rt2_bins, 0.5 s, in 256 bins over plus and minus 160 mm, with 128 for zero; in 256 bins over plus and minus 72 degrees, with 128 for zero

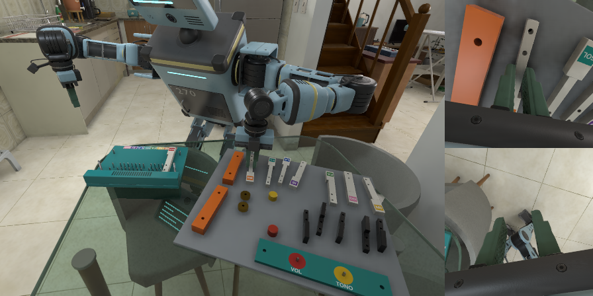R 419 -352 136, -1 0 -100, -47 -88 0, 32. L 354 334 29, -1 0 -100, -27 96 0, 11. Base. Camera 940 481 479, -77 -33 -55, -41 91 2

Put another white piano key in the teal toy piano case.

0 128 128 128 128 128 128 181 131 120 173 129 128 139 238 128 128 128
